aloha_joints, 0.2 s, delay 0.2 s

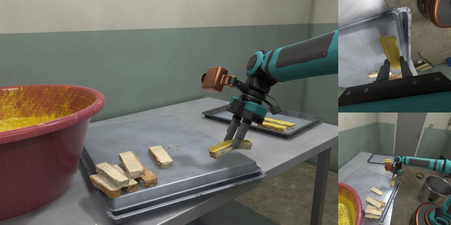R joints -21 4 100 28 83 -105, 594 317 123, -25 40 -88, -85 -52 1, 27. Camera -231 387 442, 95 12 -27, 12 -99 -3
[-0.370, 0.068, 1.745, 0.483, 1.441, -1.839, 0.24]

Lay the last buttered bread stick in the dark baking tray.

[-0.242, 0.162, 1.632, 0.494, 1.409, -1.750, 0.24]
